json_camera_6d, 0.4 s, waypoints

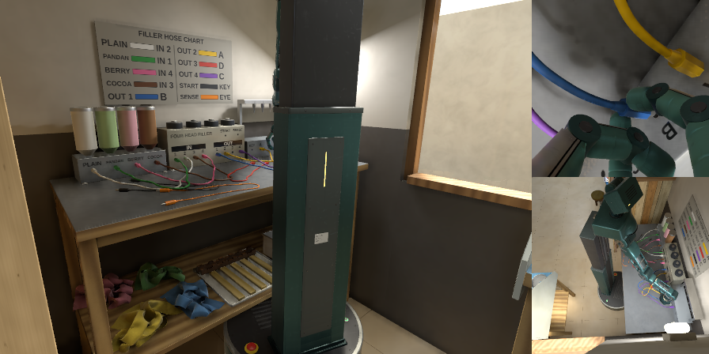R 45 -150 1557, -28 80 54, -59 -58 56, 22, tips 0 29 106, 13 7 150, -12 7 150. Base. Camera 298, 1 -97 -25
{"arm": {"position": [0.045, -0.150, 1.557], "rotation": [-0.759, 0.161, -0.631, -0.590, -0.580, 0.562], "gripper": 0.022, "thumb": [0.000, 0.029, 0.106], "index": [0.013, 0.007, 0.150], "middle": [-0.012, 0.007, 0.150]}, "base": [0.000, 0.000, 0.000]}

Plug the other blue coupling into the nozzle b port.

{"arm": {"position": [0.041, -0.151, 1.562], "rotation": [-0.757, 0.108, -0.644, -0.573, -0.583, 0.576], "gripper": 0.007, "thumb": [0.000, 0.029, 0.106], "index": [-0.009, -0.006, 0.135], "middle": [0.010, -0.006, 0.134]}, "base": [0.000, 0.000, 0.000]}
